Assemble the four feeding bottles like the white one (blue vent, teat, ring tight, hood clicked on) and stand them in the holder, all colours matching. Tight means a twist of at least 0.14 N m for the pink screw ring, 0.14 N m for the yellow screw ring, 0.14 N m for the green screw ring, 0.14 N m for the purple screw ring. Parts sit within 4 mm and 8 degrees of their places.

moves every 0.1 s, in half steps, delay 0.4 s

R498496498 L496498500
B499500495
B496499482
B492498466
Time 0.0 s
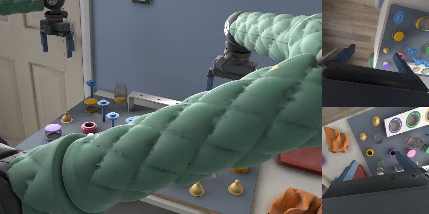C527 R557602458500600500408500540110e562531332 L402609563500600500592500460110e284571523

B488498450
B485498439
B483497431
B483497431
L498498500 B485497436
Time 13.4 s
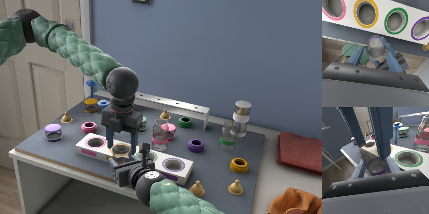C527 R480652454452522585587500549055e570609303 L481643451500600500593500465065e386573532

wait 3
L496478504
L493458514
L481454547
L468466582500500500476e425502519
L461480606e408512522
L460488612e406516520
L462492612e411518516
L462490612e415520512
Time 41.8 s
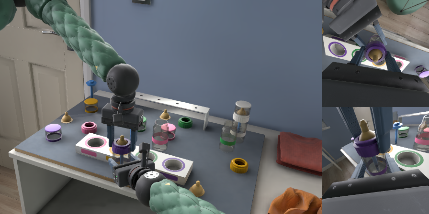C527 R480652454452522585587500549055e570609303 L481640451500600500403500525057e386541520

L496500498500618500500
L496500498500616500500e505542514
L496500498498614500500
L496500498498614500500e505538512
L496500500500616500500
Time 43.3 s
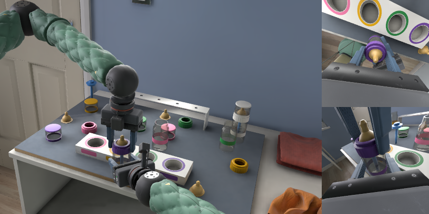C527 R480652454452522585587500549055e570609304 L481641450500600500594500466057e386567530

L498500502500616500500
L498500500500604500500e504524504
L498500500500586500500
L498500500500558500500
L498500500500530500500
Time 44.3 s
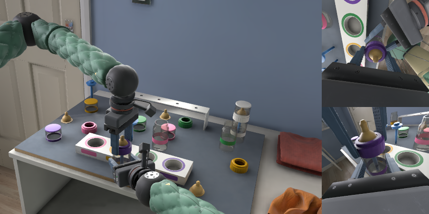C527 R480652454452522585587500549055e570609303 L481641451500600500455500410057e386576532

hold
hold
L496496500500490500500
L496496500500464500500
L498498500500434500500e502492498
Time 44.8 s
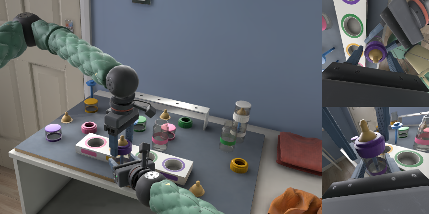C527 R480652454452522585587500549054e570609303 L481641451500600500454500411068e386577532

L498498500500410500500
L498496500500394500500e502484496
L498496500500390498500
L498496500500386498500e500482496
L498498500500388500500
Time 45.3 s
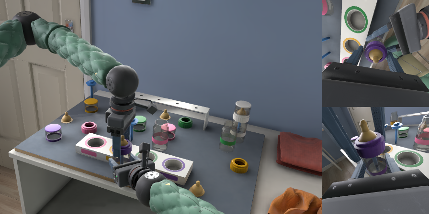C527 R480652454452522585587500549054e570609303 L481641451500600500486500401068e386575532

L498496500500388500500e504484494
L498498498500388500500
L498498498500390500500e504482494
L498498500500390500500
L498496500500386500500e502478494
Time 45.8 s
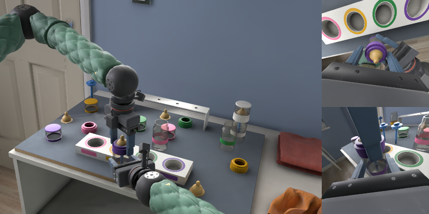C527 R480652454452522585587500549054e570609303 L481641451500600500576500435068e386570531

L498498500500386500500
L498496500500386498500e503478492
L498498500500388498500
L496496500500386500500e505476490
L496498500500386500500
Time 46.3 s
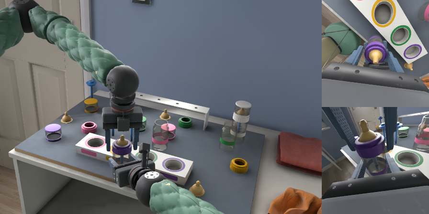C527 R480652454452522585587500549054e570609303 L481641450500600500595500530068e386563529

L498496500500384500500e505474488
L498498500500382500500
L498496500500380500500
L496496500500380500500e507470484
L498496500500382500500
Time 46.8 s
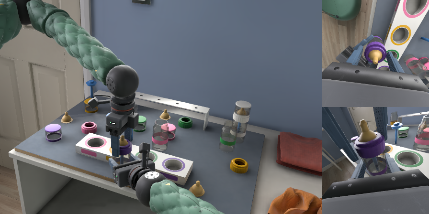C527 R480652454452522585587500549054e570609303 L481641450500600500524500597068e386556527

L498496500500382500500
L498498500500380500500e507466480
L498496500502382500500
L498496500502384500500
L498498500500396500500
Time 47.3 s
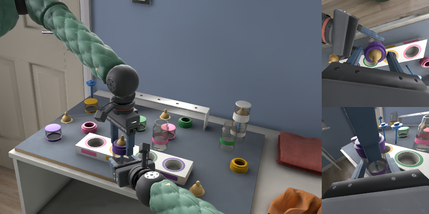C527 R480652454452522585587500549054e570609303 L481641450500600500426500568068e386547523

R496498500 L496498502500418500500e507476484
L496498500500450500486
L498496500500476500500
hold
hold
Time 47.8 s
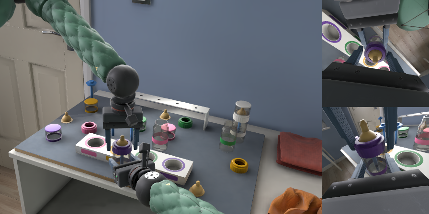C527 R480652454452522585587500549054e570610303 L481641450500600500403500475068e387537518

hold
L498498500500502498496
hold
L498498500500500500500
hold
hold
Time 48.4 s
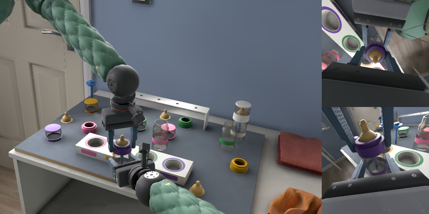C527 R480652454452522585587500549054e570609304 L481641450500600500408500460057e387534516

L496498500500530498500
L496498500500562498500
L498498500500590500500e504542522
L498498500500608500500
L498498500500620500500e504550524
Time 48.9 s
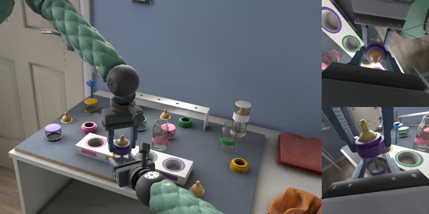C527 R480652454452522585587500549054e570609303 L481641450499600500408499460057e387534516

L498498500500618500500
L498498500500618500500e505546520
L498498500498614500500
L498498500498616500500e503542518
L498498500500614500500
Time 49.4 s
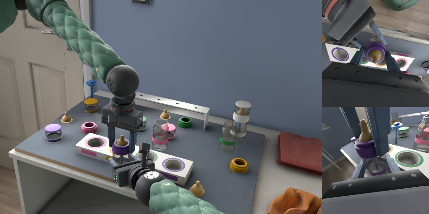C527 R480652454452522585587500549054e570609304 L481641450500600500412499548057e386543521

L498498500500614498500e505540514
L498500500500614500500
L498498500498614500500e503538512
L498498500500614500500
L496500500500612500500e503532510
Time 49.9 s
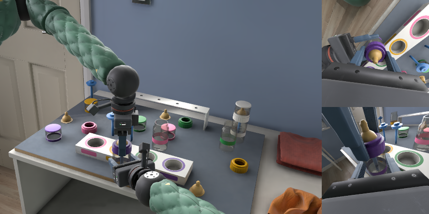C527 R480652454452522585587500549054e570609304 L481641450499600500497500600057e386552525

L496500500500612500500
L498500500500612500500
L498500500500616500500e505536508
L498500500500616500500
L498500500500616500500e506530506
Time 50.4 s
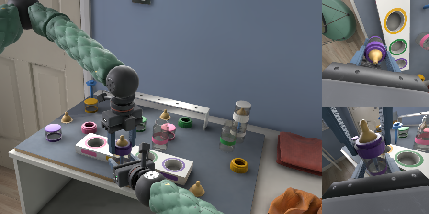C527 R480652454452522585587500549054e570609303 L481641450500600501578500563057e386560528

L498500500500604500500
L498500500500586500505
L498498500500560500500
L496498500500530500500
L496498498500512500500
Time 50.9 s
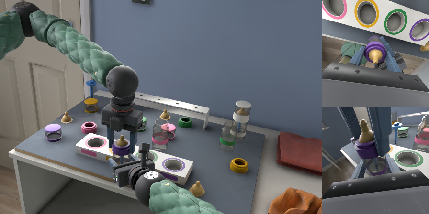C527 R480652454453522586588500548054e570609303 L481641451500600500591500458058e386567530

hold
hold
hold
hold
L496498500500502500490
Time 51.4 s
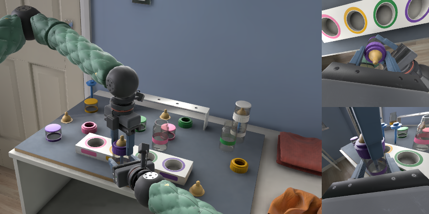C527 R480652454453521586588500548054e570610303 L481642451500600500572500430057e386570531

Le502502500
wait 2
L498498500500510500500
L498498500500528500500
L496498500500552500500
L496498500500570500500e502516504
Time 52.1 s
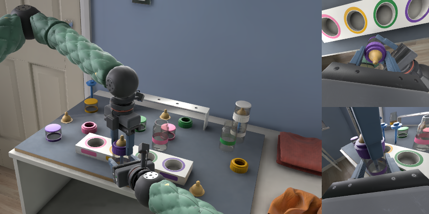C527 R480652454453522586588500548054e570610303 L481642451500600500572500431057e386570531

L496498500500574500500
R496498500500492500500 L498498500500564500500
L498498500500548500500
hold
L496498500500510500500
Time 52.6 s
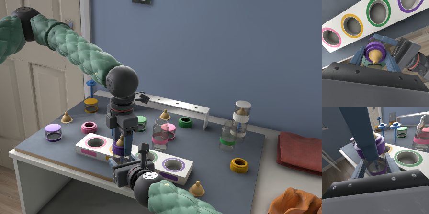C527 R480652454455522586589500546054e570609304 L481642451500600500550500413057e386571531

hold
hold
L496498500500506500516
hold
hold
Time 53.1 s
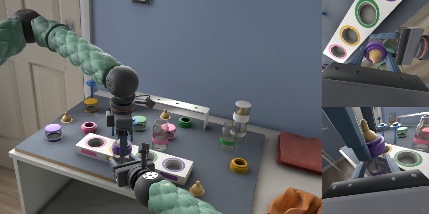C527 R480652454454522586588500547054e570610304 L481642451500600500521500402056e386573532

L498498498
hold
hold
hold
L498478502
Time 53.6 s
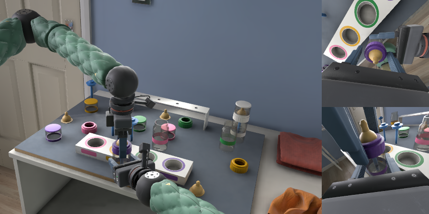C527 R480652454451522585587500550054e570610303 L481642451500600500519500402072e386574532

L494456504500498500500
L477432514500490500500e470466500
L456424529500482500503
L433444545500472500500
L418476556500466500500
L413506562500462500500e390516520
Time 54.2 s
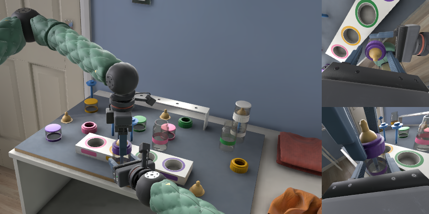C527 R480652454452522585587500550054e570610303 L481639451500600500519500402072e385572532

L411522562500462500503e389522516
L411528562500462502503e389530512
L411530562500462502500e383536510
L409530564500462500500e380538502
L409530562500462500500e380538496
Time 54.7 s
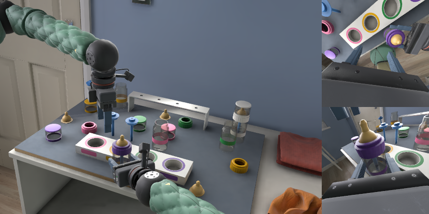C527 R480652454452522585587500549054e570609303 L465628462501600500543500410072e362568535

L412530560500462500500e387538488
L414530560500462500500e389540482
L413530562500462500500e381542478
L414530560500462502500
L422530555502466502500
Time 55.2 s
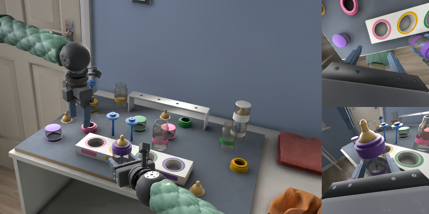C527 R480652454452522585587500549054e570610303 L441636478501600500571499429075e329575536

L437530544502472500500
L458530529502482500500
L479528513500492500500
L494520502
L500510498
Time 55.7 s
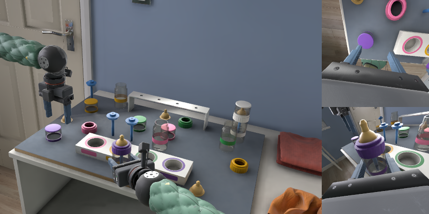C527 R479652454452522585587500549054e570610303 L421644493500600499589499454075e299586529

hold
L500498498
hold
hold
hold
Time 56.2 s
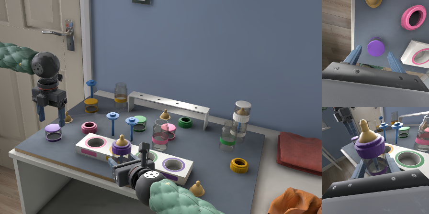C527 R479652454452522585587500550054e570610303 L414652498500600500594500465075e291591526

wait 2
L502496496
hold
L502496496
L500498496500498500500
hold
L500500498
L500512498
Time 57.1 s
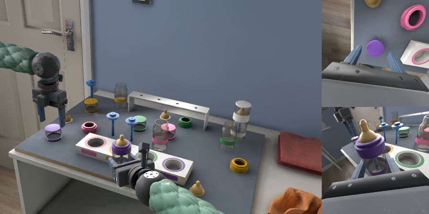C527 R479652454452522585587500549054e570610303 L414652498500600500593500464075e291591526

L502530498e516502505
L502540498
L500536498
L498526496
L498512496
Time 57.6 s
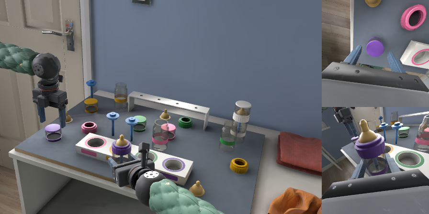C527 R479652454452522585587500549054e570610303 L414653498500600500594499465075e291591526

L500504498
hold
hold
L500496498500500500474
hold
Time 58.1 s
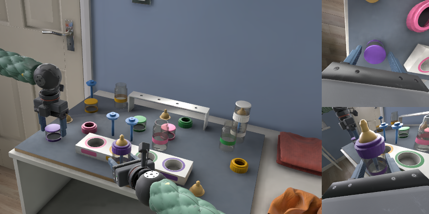C527 R479652454452522585587500549054e570610303 L414661498500600500594500465075e292593527

hold
hold
hold
hold
hold
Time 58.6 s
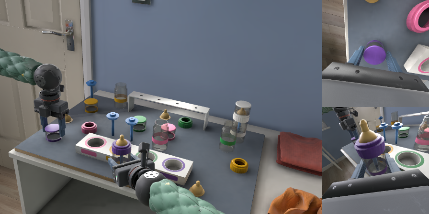C527 R479652454452522585587500549054e570610303 L414662498500600500594500465055e292593527

L500496498502500500496
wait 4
L500476496
L505452492
L528432478
L553426460e580456528
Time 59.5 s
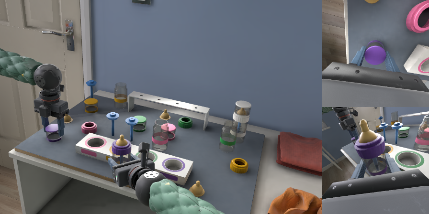C527 R479652454452522585587500549054e570610303 L414661498500600500594500465053e292593527

L576428445e610446536
L583440438e622450533
L585444434e628454527
L585442436e623452521
L583444438e621452512
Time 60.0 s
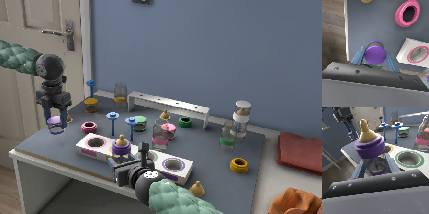C527 R479652454452522585587500549054e570610303 L420649494500600501594500465053e300587529

L583444438e624454505
L585444438e622458500
L585444436e623456492
L585444438e619456486
L585444438e618458480
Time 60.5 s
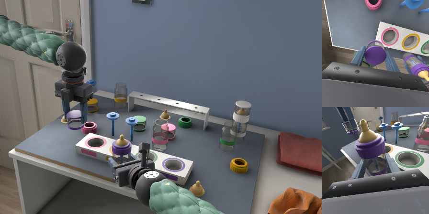C527 R479652454452521585587500549054e570610303 L442635478500600501594500465053e330574536

L585454436e618466476
L585468436e614474474
L572508445e602494477
L557544456
L530558476
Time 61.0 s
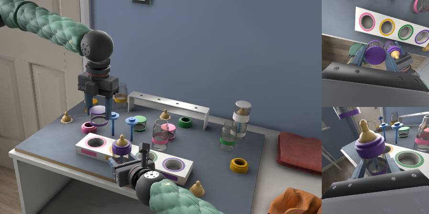C527 R479652454452522585587500549054e570610303 L465621463500600501594500465053e361561533

L507548492
L496528502
L496514500
L498504500500500500504
hold
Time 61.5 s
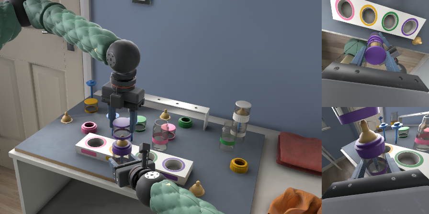C527 R480652454452521585587500549054e570610304 L482624450500600501594501465053e384559528

hold
hold
hold
L498496500500500500504
hold
